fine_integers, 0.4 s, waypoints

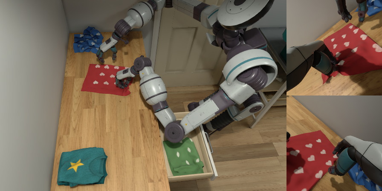R 772 -304 891, 0 0 -100, 98 20 0, 56, tips 21 20 153, 30 96 154, 6 96 154. L 676 -116 824, 1 0 -100, -100 8 -1, 0, tips 21 -43 153, 30 -62 155, 5 -61 153. Base. Camera 719 898 2019, -11 -60 -79, -99 11 5
77205,-30404,89062,-19872,-24322,32,5595,2149,1973,15340,2997,9578,15418,604,9638,15442,67621,-11629,82369,-21217,23016,-103,0,2103,-4337,15335,2987,-6182,15468,521,-6095,15323,0,0,0

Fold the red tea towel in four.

77239,-30409,88993,-19869,-24319,35,5602,2158,1957,15340,2995,9582,15416,606,9643,15439,67603,-11579,82081,-21219,23023,-55,0,2583,-7974,13765,2851,-3717,14245,647,-5205,14826,7,-14,1
